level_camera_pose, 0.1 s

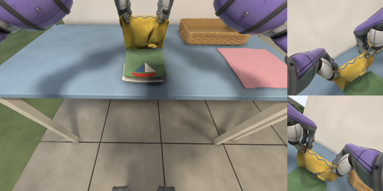R 62 140 484, -18 92 34, -10 -36 93, 1, tips 16 34 125, 22 50 126, 2 50 124, -13 47 121. L -59 139 484, 18 92 34, -9 36 -93, 2, tips 16 -35 125, 22 -52 126, 5 -52 126, -13 -48 122. Base. Head 0 52. Camera 326, 0 79 62, 100 0 0
R515535371482592534490464593001t500500500i500500500m500500500r500500500 L485535371518592534491536407002t500500500i500500500m500500500r500500500 B500500500 E500500

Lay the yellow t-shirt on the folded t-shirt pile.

R515537368482592535490463593000t504537482i497477489m503492496 L485537368518592534491537407000t503462482i496524488m500511494r500501500
